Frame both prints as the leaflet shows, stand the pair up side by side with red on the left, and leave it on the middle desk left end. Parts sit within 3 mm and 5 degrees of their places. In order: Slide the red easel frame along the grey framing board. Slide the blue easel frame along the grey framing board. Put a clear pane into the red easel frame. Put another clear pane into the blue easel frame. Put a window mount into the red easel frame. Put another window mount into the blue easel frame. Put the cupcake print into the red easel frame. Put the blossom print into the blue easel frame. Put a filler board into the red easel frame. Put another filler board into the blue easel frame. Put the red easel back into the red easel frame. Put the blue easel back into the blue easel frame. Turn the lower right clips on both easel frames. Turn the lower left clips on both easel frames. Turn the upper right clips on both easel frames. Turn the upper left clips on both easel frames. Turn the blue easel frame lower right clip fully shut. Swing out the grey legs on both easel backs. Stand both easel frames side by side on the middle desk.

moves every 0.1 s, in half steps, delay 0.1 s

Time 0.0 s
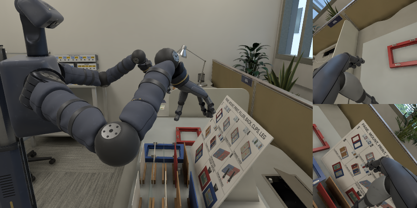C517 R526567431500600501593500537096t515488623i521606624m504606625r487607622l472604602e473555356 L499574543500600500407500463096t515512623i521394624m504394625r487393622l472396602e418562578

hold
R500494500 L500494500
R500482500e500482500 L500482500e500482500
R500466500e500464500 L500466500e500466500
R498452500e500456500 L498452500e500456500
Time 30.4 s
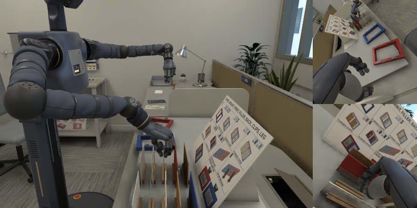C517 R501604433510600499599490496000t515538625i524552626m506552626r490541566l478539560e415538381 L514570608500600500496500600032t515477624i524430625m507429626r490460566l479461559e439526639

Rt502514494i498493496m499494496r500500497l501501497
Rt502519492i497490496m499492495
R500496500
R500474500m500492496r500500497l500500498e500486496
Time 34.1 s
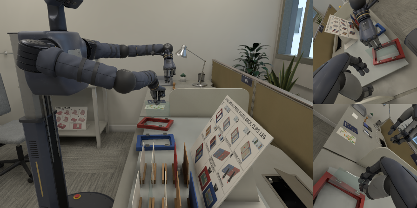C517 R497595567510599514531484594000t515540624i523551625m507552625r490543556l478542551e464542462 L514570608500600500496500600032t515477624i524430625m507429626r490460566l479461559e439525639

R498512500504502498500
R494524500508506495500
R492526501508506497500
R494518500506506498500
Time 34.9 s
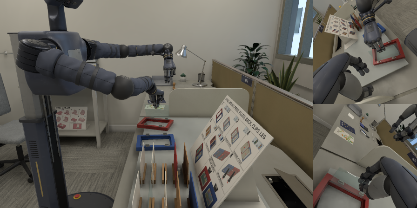C517 R495601569513597518535478591000t515540624i523551625m507552625r490543556l478542551e462548461 L514570608500600500496500600032t515477624i524430625m507429626r490460566l479461559e439525639

R510514499503498508500t501505498i500498499m500498499
R506510500t500499500i500501500m500501500
Rt500498500i500502500m500502500
Rt500499500i499500500m500501500
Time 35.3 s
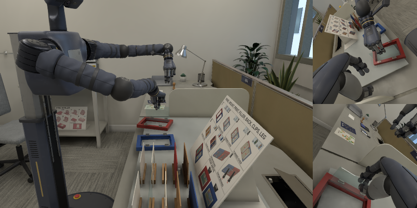C517 R497603569509598520535478591000t515538624i524552625m507553625r490543556l478542551e461550462 L514570608500600500496500600032t515477624i524430625m507429626r490460566l479461559e439525639

Rt500499500i499501500m500501500
R500500498t500496500i499504500m500504500
R497496488t500487500i500513500m500512500r500500503l500498504
R492496479500498500500t500495500i501507500m500505500r500499504l500499503
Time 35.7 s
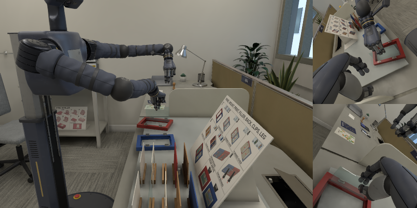C517 R497604569509598520535478591005t515535624i523555625m507556625r490543556l478542551e461550462 L514570608500600500496500600032t515477624i524430625m507429626r490460566l479461559e439525639

R489504465500496502500t500490500i501512500m500511500r500498507l501498506
R484518455500496502500t500497500i500505500m499504500l500499503
R482532453500496500500t500491500i500509500m499510500r500500504
R482540457t500496500i500503500m500504500r500500502l500500502
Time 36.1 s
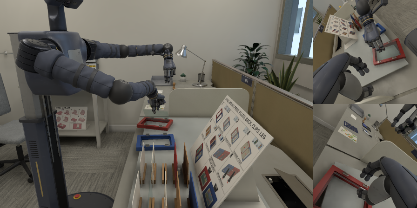C517 R494606561508598520533478592026t515526624i524567625m507566625r490541563l478539556e461551455 L514570608500600500496500600032t515477624i524430625m507429626r490460566l479461559e439525639

R485546465t500492500i500507500m500507500r500500502
R490548473t500496500i500504500
R493540483t500493500i500507500m500507500r500500502l501500502
R497524490i500504500m500504500
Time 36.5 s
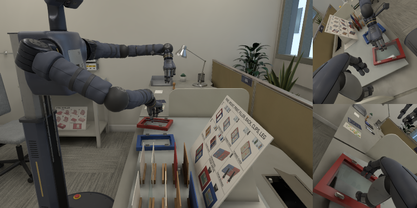C517 R492616554508598520533478592040t515518624i524573625m506574625r490541565l478539558e458557448 L514570608500600500496500600032t515477624i524430625m507429626r490460566l479461559e439525639

R497512490t500495500i500505500m500505500
R497506488
R500504498t500500501
R503502512
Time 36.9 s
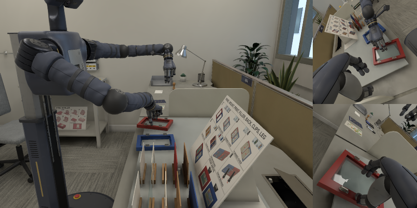C517 R491618552508598520533478592049t515515624i524579625m506579625r490541566l479539559e457558446 L514570608500600500496500600032t515477624i524430625m507429626r490460566l479461559e439525639

R506502520t500500501
R508502519e508490523
R505490514t501502500e509486511
R503476508500500500500e508486503
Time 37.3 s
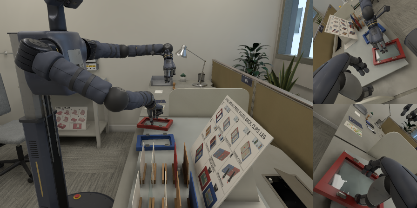C517 R492618556508598520532479592051t515513625i524579625m506579625r490541566l479539559e457557450 L514570608500600500496500600032t515477624i524430625m507429626r490460566l479461559e439525639

R502478502e506490500
R500488500e502496500
hold
hold
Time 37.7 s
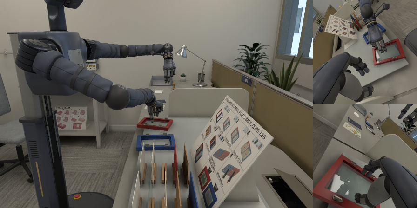C517 R492614556508598520533479592050t515515625i524579625m506579625r490541566l479539559e459555450 L514570608500600500496500600032t515477624i524430625m507429626r490460566l479461559e439525639

R500492474500504500500
R499484444500512500500
R497476418498518502500t500506499i500497500m500498500r500500499
R496472404498520502500t500503499m500497500r500499500
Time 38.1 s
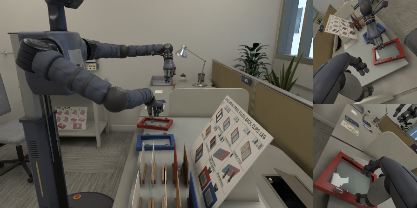C517 R492612549509598519538479590049t515515625i524579625m506579625r490541566l479539559e458556444 L514570608500600500496500600032t515477624i524430625m507429626r490460566l479461559e439525639

R495472396498522502500t500506499r500500499
R495474394498524502500t499500500i500498500m500498500r500499500
R497476394498524500500t500504500i500497500m500498500
R497478394498524500500t500500501i500498500m500498500e459486415
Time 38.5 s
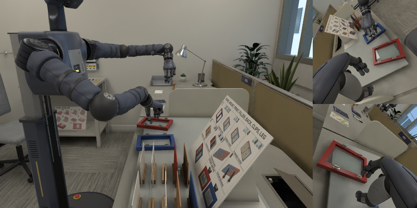C517 R492606527511598516553481583042t515519624i524576625m506576625r490540566l479539559e451557425 L514570608500600500496500600032t515477624i524430625m507429626r490460566l479461559e439525639

R497484392498524502500t500504500i500498500m500498500
R497486392498524502500t500500501m500498500
R497490392498522502500t500505499i500497500m500498500r500501500
R497490392498522502500t500499500i500499500
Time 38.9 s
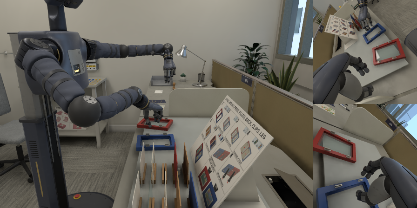C517 R491603504513598513567482572037t515522625i524573625m506574625r490540566l479539559e441554407 L514570608500600500496500600032t515477624i524430625m507429626r490460566l479461559e439525639

R497492390498524504500t500499500i500499500
R497492390498524502500t500499500i500499500m500498500e441468439
R497492392498524502500t500505500i500498500m500499500
R497490392498524502500t500502500m500498500
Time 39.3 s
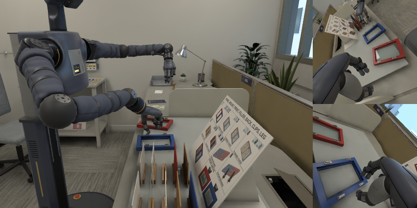C517 R491601480513599510578483560035t515522624i524572625m506572625r490541566l479539559e428549392 L514570608500600500496500600032t515477624i524430625m507429626r490460566l479461559e439525639

R497490392498522502500t500504500i500498500
R497490390498522502500t500508498i499495499m500495499r500500497l500500498
R499492390498524502500t500501500i500499500m500500501r499500500l500499500
R499492392498524502500t500506499i500497500m500498500r500500499l500500499
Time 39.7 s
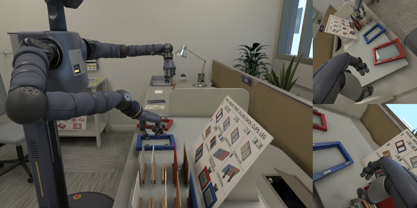C517 R491599456513599507588485546025t515529623i523568625m506569624r490541565l479539559e414541382 L514570608500600500496500600032t515477624i524430625m507429626r490460566l479461559e439525639

R497492392498524502500t500497501i501500501m500499501r500500502l500500501
R497490390500524502500t500502500i500498500m500498500r500500501
R497490390500524502500t500497501i500499500m500498500
R499490390498524502500t500503499i500497499m500498499
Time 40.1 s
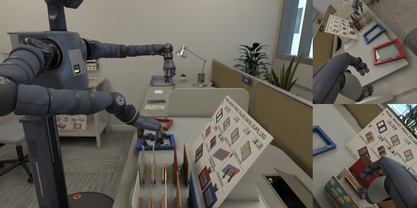C517 R490597433513599504595487530023t515529624i524567625m506568625r490540566l479539559e401534376 L514570608500600500496500600032t515477624i524430625m507429626r490460566l479461559e439525639

R499492392498524504500t500499500i500499500m500498500
R497492392500524502500t500505499i500498499m500498499r500500499
R497494390500524502500t500499501i500499501m500498501r500500501
R497496390498522502500t500503500i500499500m500499500r500500499
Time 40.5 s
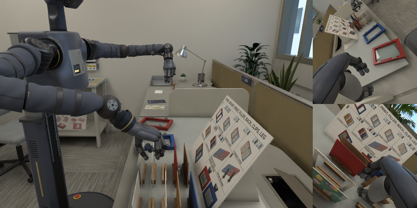C517 R490595410511599502599488512019t515531623i524564625m506565625r490540566l479539559e392527373 L514570608500600500496500600032t515477624i524430625m507429626r490460566l479461559e439525639

R497502396498522502500t500499501i500499501m500498501r500500501
R498508406500520502500t500504499i500498499m500498499r500500499
R500512426500514502500t500499500i500499500m500498500r500500501
R500512446
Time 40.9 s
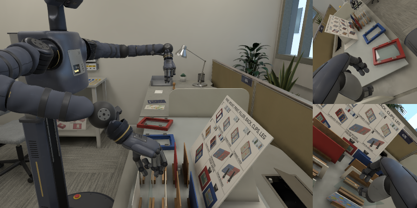C517 R490596388510600500599490497016t515532624i524563625m506563625r490540566l479539559e387524373 L514570608500600500496500600032t515477624i524430625m507429626r490460566l479461559e439525639

R500508472t500498501
hold
hold
hold
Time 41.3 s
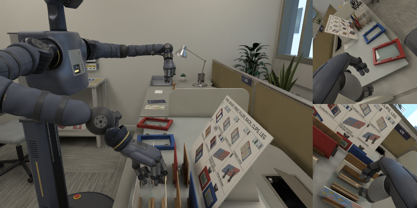C517 R490597383510600500599490496017t515530625i524563625m506563625r490540566l479539559e387524373 L514570608500600500496500600032t515477624i524430625m507429626r490460566l479461559e439525639

R496516502500502498500
R492532505
R494538502
R498530500
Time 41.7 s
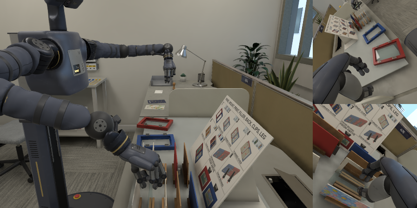C517 R489602384510599500599490495017t515530625i524563625m506563625r490540566l479539559e387525373 L514570608500600500496500600032t515477624i524430625m507429626r490460566l479461559e439525639

R500520500
hold
hold
R498498500t500505500i500496500m500496500
Rt500506500i500495500m500495500
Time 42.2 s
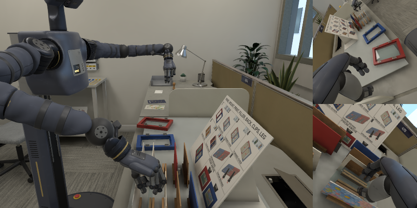C517 R489605384510599500599490495017t515530625i524563625m506563625r490540566l479539559e388526373 L514570608500600500496500600032t515477624i524430625m507429626r490460566l479461559e439525639

Rt500506500i500495500
Rt500505500i500495500m500495500
Rt500505500i500495500m500495500
Rt500505500i500495500m500495500
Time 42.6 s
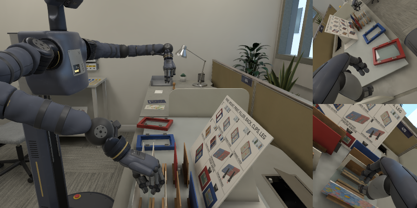C517 R489605384510599500599490495006t515537625i524558625m506557625r490540566l479539559e388526373 L514570608500600500496500600032t515477624i524430625m507429626r490460566l479461559e439525639

R500496500t500505500i500494500m500495500
R500474500t500505498i499498499m500498499r500500499
R500450502t501513495i498495497m500495497r500500497l500500498
R501432508500494500500t502520491i497492496m499492495
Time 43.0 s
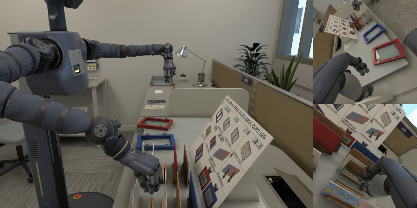C517 R489603384510599500599490495000t515539625i524553626m506553626r490540566l479539559e387525373 L514570608500600500496500600032t515477624i524430625m507429626r490460566l479461559e439525639

R499424518498486500500t502520491i498491496m499491495r500500497l501500497
R501416532498476500500t502519492i498490496r500500497
R502408544500468498500m499491495r500500497l501501498
R505410558500464498500r500500497l501501498
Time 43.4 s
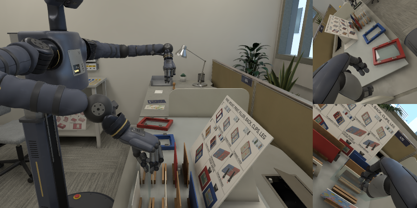C517 R489587388510599499599490505000t515542624i523554625m506553625r490540563l479539557e384521373 L514570608500600500496500600032t515477624i524430625m507429626r490460566l479461559e439525639

R503416566500464498500r500500497l500500498
R505432580500464500500l500500498
R506448592500464500500r500501497l500500498
R506470600500464498500e538508499
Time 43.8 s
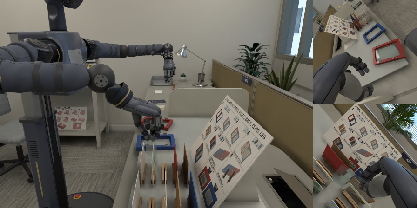C517 R489570402512599502594488531000t515542624i523554625m505553625r490540559l479540554e384520372 L514570608500600500496500600032t515477624i524430625m507429626r490460566l479461559e439525639

R505484604500464498500l500501498e542506501
R505494608500464498500
R505500610500464500500r499501499
R507502608502464500500
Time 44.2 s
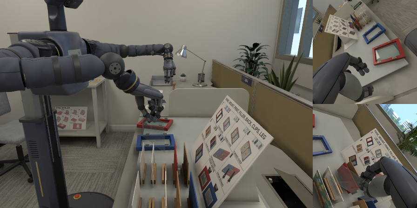C517 R490565424512599504583488555000t515542624i523554625m505553625r490541557l478541552e394522373 L514570608500600500496500600032t515477624i524430625m507429626r490460566l479461559e439525639

R507500608502464498500
R507500608502466498500r500501499l500501499
R505502608500466498500
R505508606500464498500e577520530
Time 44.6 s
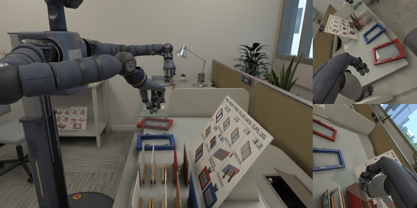C517 R491565447511599508566487574000t515542624i523554625m505553625r490542557l478541551e409527376 L514570608500600500496500600032t515477624i524430625m507429626r490460566l479461559e439525639

R505516604502464498500e577518536
R506526602502464498500
R506538600502464498500
R506552594502464498500
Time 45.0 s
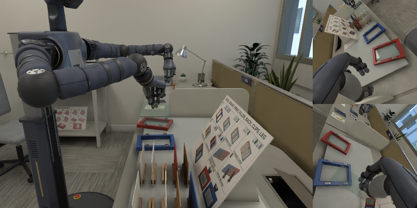C517 R492569469510599511543486589000t515542624i523554625m505553625r490542556l478542551e425532384 L514570608500600500496500600032t515477624i524430625m507429626r490460566l479461559e439525639

R505560588502464498500
R503564584502464498500
R503566582502466500500e553538564
R504564578502468498500
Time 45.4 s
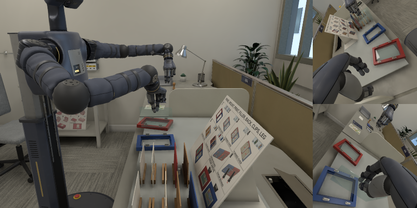C517 R493581489508599514518485597000t515542624i523554625m505553625r490542556l478542551e439541396 L514570608500600500496500600032t515477624i524430625m507429626r490460566l479461559e439525639

R504558572502472498500
R503546558500482498500
R501534540
R500518520
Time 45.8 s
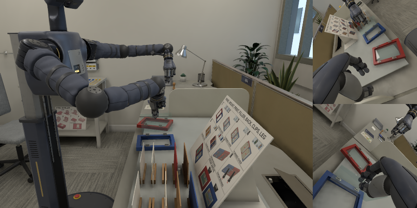C517 R494593504505599516498484599000t515542624i523554625m505553625r490542556l478542551e447548410 L514570608500600500496500600032t515477624i524430625m507429626r490460566l479461559e439525639

Rt501518493r500501500
hold
hold
hold
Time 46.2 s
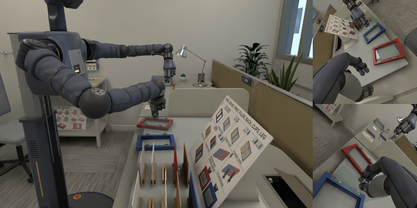C517 R494596507505599516498484599000t515541624i523553625m505553625r490543556l478542551e448550412 L514570608500600500496500600032t515477624i524430625m507429626r490460566l479461559e439525639

hold
R498510498504498502500
R494522497508496501500
R492526495508496501500
R494520497506496500500
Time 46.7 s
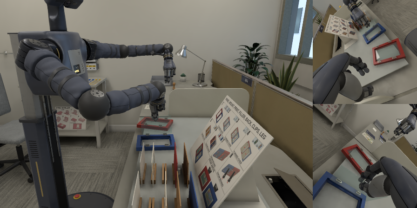C517 R493598507505598519497481598000t515541624i523553625m505553625r490543556l478542551e447552412 L514570608500600500496500600032t515477624i524430625m507429626r490460566l479461559e439525639

R492510503
R493504509
R499510510500500506500
R506518505501500510500t501514495i498492497m500493497
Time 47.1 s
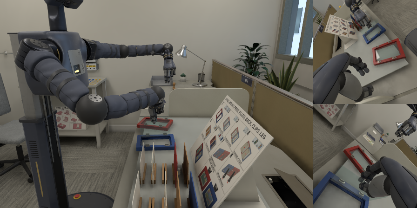C517 R492601507504598522495479598000t515541624i523553625m505553625r490543556l478542551e445554412 L514570608500600500496500600032t515477624i524430625m507429626r490460566l479461559e439525639

R508516503t500505498i500497499m500498499
R504510500498500504500t500499500i500501500m500501500
R500504502t500498500i500502500m500502500
Rt500501500i500501500m500500499
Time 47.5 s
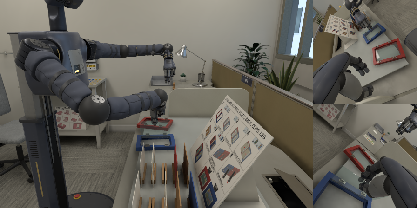C517 R493603508499598522496478598000t515540624i524554625m506554625r490543556l478542551e446556414 L514570608500600500496500600032t515477624i524430625m507429626r490460566l479461559e439525639

Rt500499500i500501500m500501500
R502498496t500497500i500504500m500504500
R501494490t500486499i500511500m500513500r500498503l500498504
R500494480500502500500t500494500i500503500m500505500r500497504l500499503
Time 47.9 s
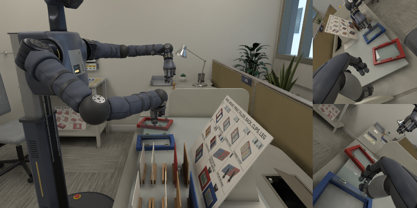C517 R493604508499598521496479598002t515539624i524556625m506556625r490543556l478542551e446556415 L514570608500600500496500600032t515477624i524430625m507429626r490460566l479461559e439525639

R499504466t500490500i500509500m500509500r500498507l501498506e486494477
R498518452500502500500t500497500i500504500m500503500e480498472
R500530450500502500500t500491500i500510500m501509500r500499503l500500503
R500540454500502500500t501497500i500503500m501502500r500500502l500500502
